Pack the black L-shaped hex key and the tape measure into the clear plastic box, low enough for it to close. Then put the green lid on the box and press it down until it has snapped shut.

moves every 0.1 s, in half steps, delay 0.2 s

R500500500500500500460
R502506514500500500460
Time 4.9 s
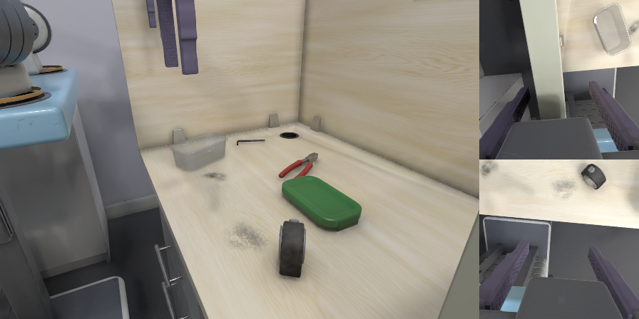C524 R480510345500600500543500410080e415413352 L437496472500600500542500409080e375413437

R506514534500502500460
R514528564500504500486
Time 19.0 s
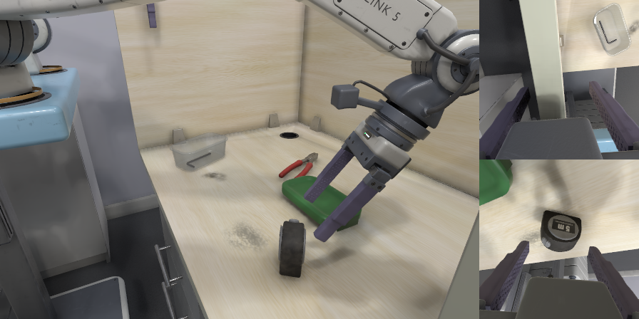C524 R525564336446584508489502401080e493484340 L437496472500600500542500409080e375413437

hold
hold
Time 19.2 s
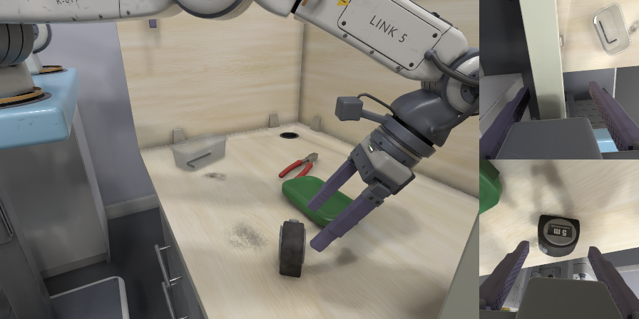C524 R524567335444582512480501402080e493487338 L437496472500600500542500409080e375413437

R500502500500502500500
hold
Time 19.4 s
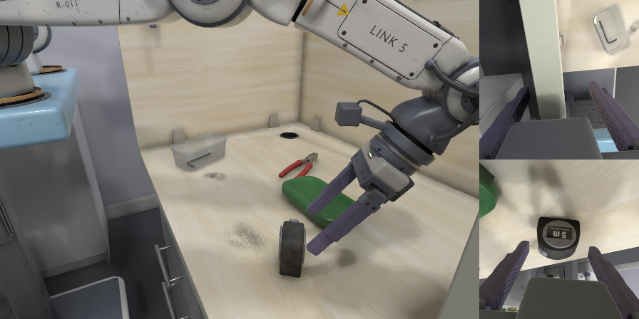C524 R524567335444582513478500402080e493487338 L437496472500600500542500409080e375413437

hold
R490516504
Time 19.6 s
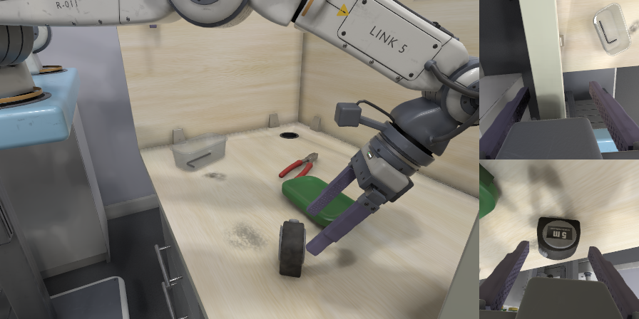C524 R524568335444582513478500403080e493487338 L437496472500600500542500409080e375413437

R480532508
R472544510
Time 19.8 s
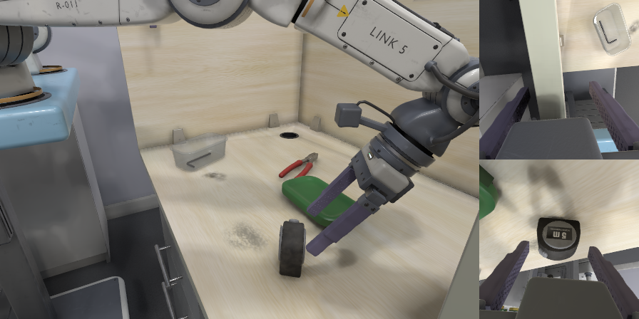C524 R524568335444582513478500403080e493487338 L437496472500600500542500409080e375413437

R470546510
R470544508
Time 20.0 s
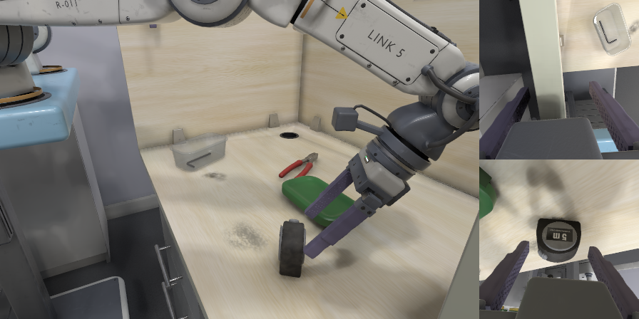C524 R522571336444582513478500403080e493486338 L437496472500600500542500409080e375413437

R472540506
R480528504
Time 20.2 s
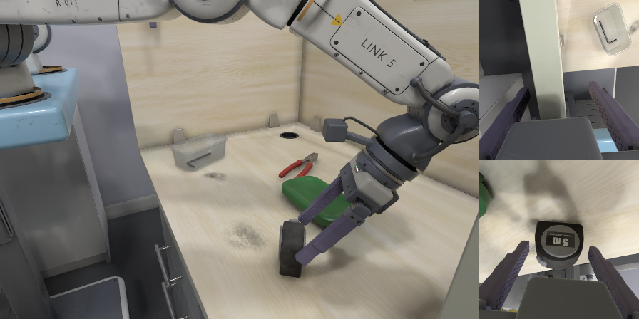C524 R520574337444582513478500403080e493485339 L437496472500600500542500409080e375413437

hold
hold
